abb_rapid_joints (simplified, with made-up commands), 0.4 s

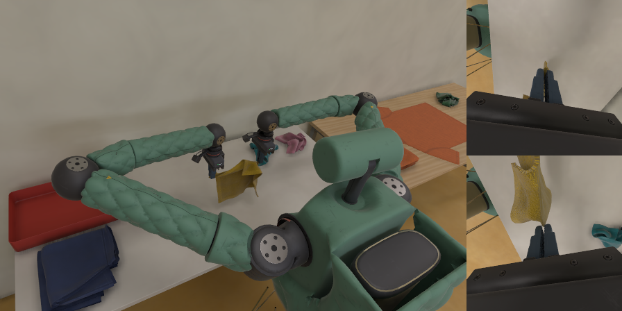R joints 97 41 -91 129 96 -89 -3, 565 -74 1092, 0 0 -100, 100 1 0, 4. L joints 114 51 -110 132 100 -79 168, 563 167 1092, 0 0 -100, 100 1 0, 4. Torso joints 705. Base. Camera -257 600 1990, 64 -41 -65, -48 -88 9
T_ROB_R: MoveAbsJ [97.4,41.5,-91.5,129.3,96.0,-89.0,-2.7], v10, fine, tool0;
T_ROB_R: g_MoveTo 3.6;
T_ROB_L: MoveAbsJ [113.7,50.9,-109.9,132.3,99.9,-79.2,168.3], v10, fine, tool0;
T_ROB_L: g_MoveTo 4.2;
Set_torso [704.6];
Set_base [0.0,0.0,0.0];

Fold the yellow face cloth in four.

T_ROB_R: MoveAbsJ [94.1,41.2,-94.3,127.8,90.9,-86.9,-3.9], v150, fine, tool0;
T_ROB_R: g_MoveTo 5.8;
T_ROB_L: MoveAbsJ [109.9,49.9,-112.5,130.7,94.8,-76.4,168.3], v150, fine, tool0;
T_ROB_L: g_MoveTo 0.0;
Set_torso [705.5];
